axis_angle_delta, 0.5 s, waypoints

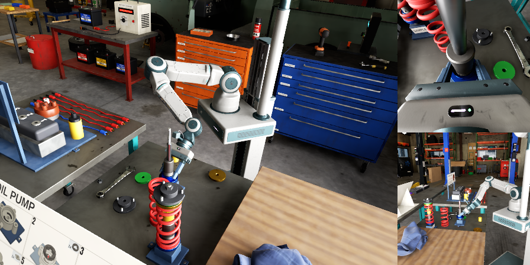R 488 342 101, 63 43 -64, 56 -83 0, 54. Base. Camera 775 1216 868, -36 -77 -52, -92 38 7

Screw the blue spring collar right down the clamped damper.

position: -0.4 -0.2 0.0; rotation: 0.00 0.01 -1.00 37.1; gripper: 5.1
base: 0.0 0.0 -0.1
